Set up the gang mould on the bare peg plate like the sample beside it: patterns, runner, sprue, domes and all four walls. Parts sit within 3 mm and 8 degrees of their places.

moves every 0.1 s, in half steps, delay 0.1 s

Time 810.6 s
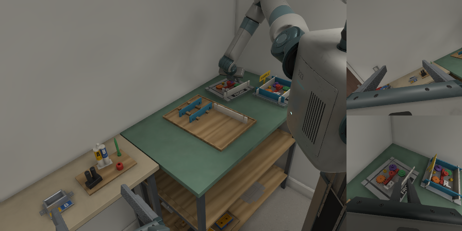C536 R573696603529572563591500458017e597575566 L448607338438507578576530558128e550662276

R476498445489448503500e527476493
R477498441489448503500
R477498435490450501500
R478498431490450501500
R480498424489450500500
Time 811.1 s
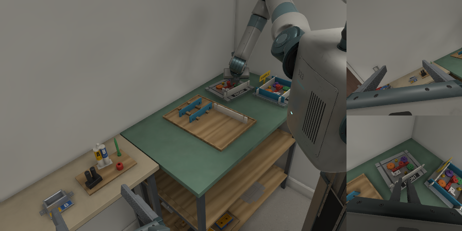C536 R568696593506577564600500492017e601569565 L448607338438507578576530558128e550662276

R480498418489450500500
R481498414490450499500
R481498408490448499500e510488496
R481498403489448497500e510490496
R481498400489448497500
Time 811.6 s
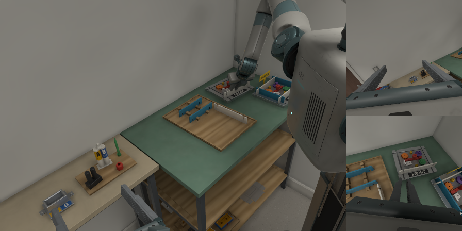C536 R563696578485581557597500525017e603566564 L448607338438507578576530558128e550662276

R481498400490450496500
R482500398490450496500
R481502400491450494500
R485518410493456496500
R488544429494464497500
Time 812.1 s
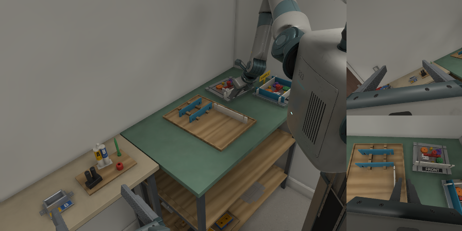C536 R560696559470585544583500556017e603565564 L448607338438507578576530558128e550662276

R493560453496476499500
R497564475
R500550489
hold
hold
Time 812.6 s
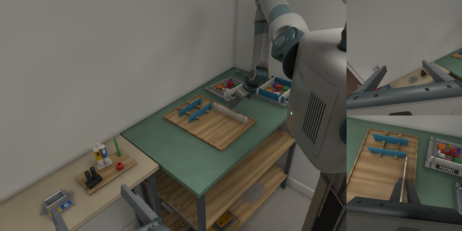C536 R558706550465586536572500569017e596575567 L448607338438507578576530558128e550662276

hold
hold
hold
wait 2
R501514499
R501528499
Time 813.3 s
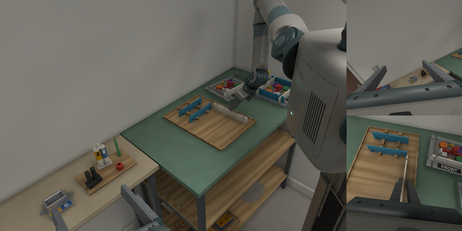C536 R558708549465586536572500569017e595577567 L448607338438507578576530558128e550662276

R501536499
R500534500
R500524500
hold
hold
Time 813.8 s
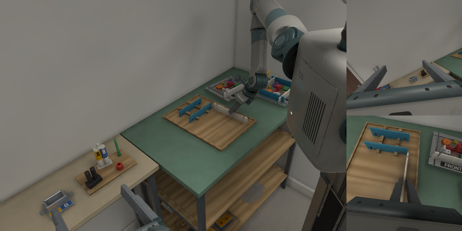C536 R557713549465586536572500569017e591582568 L448607338438507578576530558128e550662276

R504500499500500500483
hold
hold
hold
R501496499
R501482499
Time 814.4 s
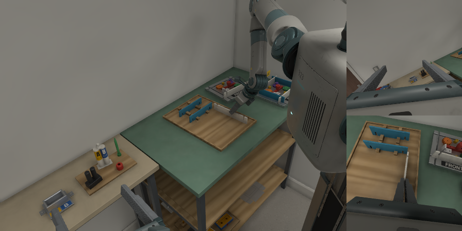C536 R557714549465586536572500569005e590583568 L448607338438507578576530558128e550662276

R503462500
R503426503500502500500e552430490
R500398508500506500500e569404481
R499392530500518500500
R499404552500532500500
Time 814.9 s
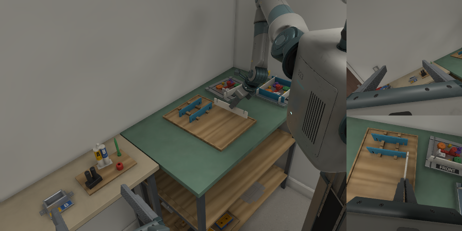C536 R557703550466587537573500568005e596575567 L448607338438507578576530558128e550662276

R495434574501544501500
R493464586501550501500
R493484592501552501500
R495494593500554500500
R495496593500554500500e493504501
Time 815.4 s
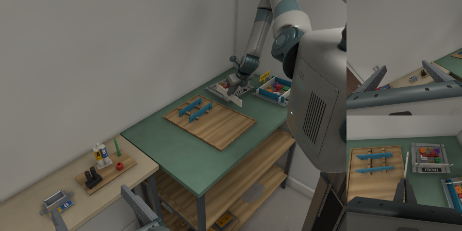C536 R556693565478587545590500544005e603562563 L448607338438507578576530558128e550662276

R495496593500554500500
R493496592501554501500
R493496592501554501500
R493496592501556501500
R495496593501556501500
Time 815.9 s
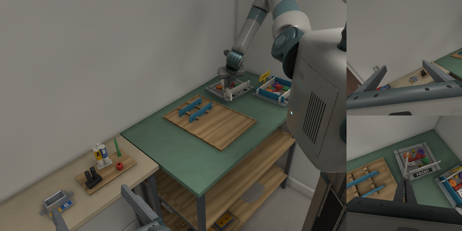C536 R555693584496587550600500508005e601563564 L448607338438507578576530558128e550662276

R496496592500554500500
R495498591500554500500e479534510
R495496591500554500500
R495496591501554501500
R493496592501554501500
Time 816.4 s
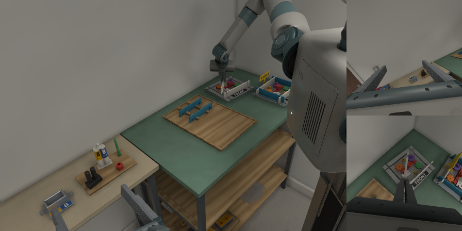C536 R554693602515587547596499472005e597567565 L448607338438507578576530558128e550662276

R495496593503554500500
R493496592503554500500
R495498591501554499500
R495498591501554501500
R496502589501552501500
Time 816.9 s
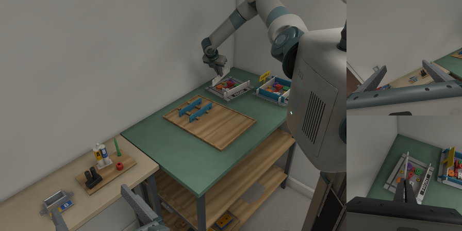C536 R552693621531587539579499439005e590577567 L448607338438507578576530558128e550662276

R496520581501548501500
R498540565503540500500
R499560544503526500500
R500568523503514500500
R501566510
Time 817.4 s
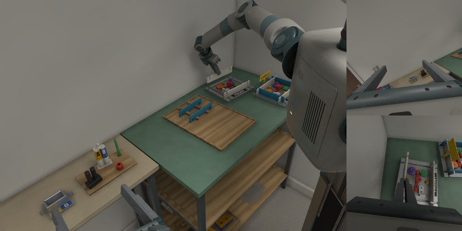C536 R551700634540587529559499419005e578592567 L448607338438507578576530558128e550662275

R503556503
R503536500
hold
hold
R503500497
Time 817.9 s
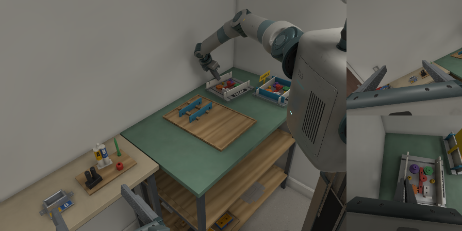C536 R551709635541587529558500418005e572601566 L448607338438507578576530558128e550662275

hold
hold
R503504497
R503510497
R506514500
R509512503501500499500
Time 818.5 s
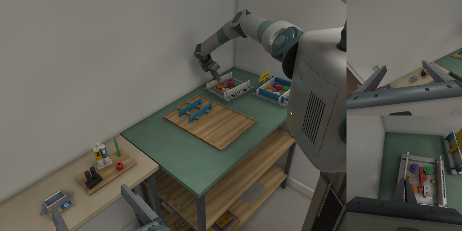C536 R551711635541587529558500418005e572601566 L448607338438507578576530558128e550662275

R511508506
R514504506
R514504506500500500500
R513504504
hold
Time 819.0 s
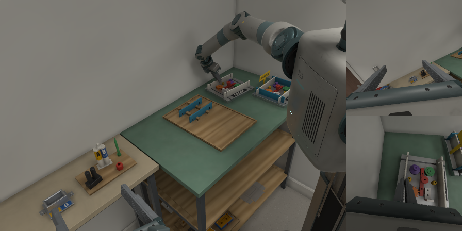C536 R553713636541586529558500418005e571603566 L448607338438507578576530558128e550662275

hold
hold
R503500500500500500510
R503500500500500500509
hold
hold
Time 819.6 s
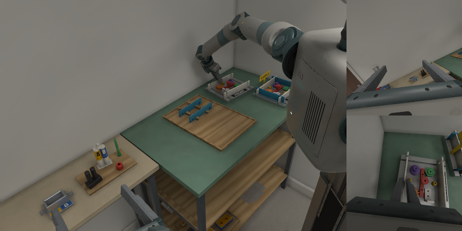C536 R554713637541586529558500418014e571604566 L448607338438507578576530558128e550662275

R501494496
R501480496
R501462496
R499430493501500499500
R490406482
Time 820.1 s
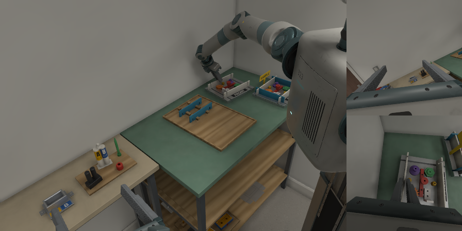C536 R553711637541586529558500419014e572602566 L448607338438507578576530558128e550662275

R469410452503498494500
R446430424507494490503
R427458400510492487500
R416478389513492484500
R412490382513492484500
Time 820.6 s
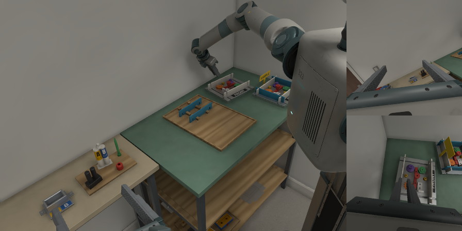C536 R547697627544584533560500420017e577593567 L449607338438507578576530558128e550662275

R410496380513492484500
R412496379513492484500
R412496379513492484500
R412496379513492484500e416564474
R412496379513492484500
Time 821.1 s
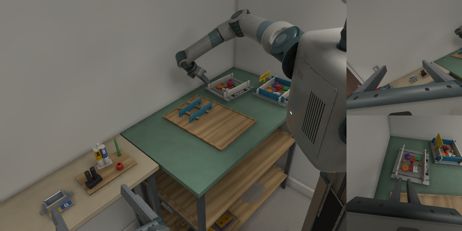C536 R529697605550576542564500423017e568602565 L448607338438507578576530558128e550662276

R412496379514492486500
R413500383513492487500
R427522400511494489500
R446544424508496491500
R469556452
